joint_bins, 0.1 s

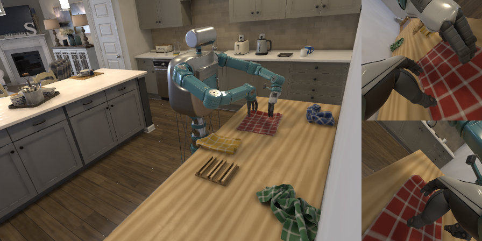R joints 74 22 -85 94 83 -53 -22, 426 31 938, 0 0 -100, 3 100 0, 78, tips 15 0 124, 21 93 126, 4 93 126. L joints 74 25 -78 69 98 -59 -49, 545 75 936, 0 0 -100, -14 99 0, 78, tips 15 0 125, 21 -93 125, 4 -93 126. Torso joints 356. Base. Camera 928 -1404 1616, -56 71 -43, 81 58 -11

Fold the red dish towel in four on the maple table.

126 125 127 125 129 129 124 207 128 128 128 128 128 128 128 128 128 127 124 128 122 129 127 122 207 128 128 128 128 128 128 128 128 128 128 128 128 128
